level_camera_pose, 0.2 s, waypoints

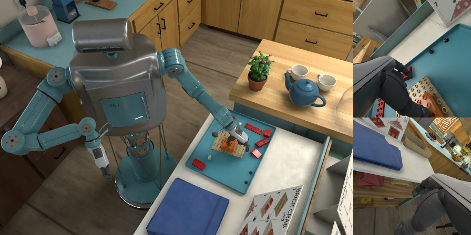R -368 1147 639, 0 100 0, 35 0 -94, 54, tips 15 0 124, 16 95 125, 6 43 74. L 233 1262 808, -1 100 0, -92 -1 39, 54, tips 14 1 124, 15 -93 125, 7 -44 74. Base. Camera 2130, -4 78 62, 100 6 0
R408787410500600500535500406054t500500500i500500500m500500500 L558816452499600500408499539054t500500500i500500500m500500500 B500500500

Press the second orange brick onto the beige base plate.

R408787410500600500535500406055 L558819453500600500408500538053t502499500m500500499
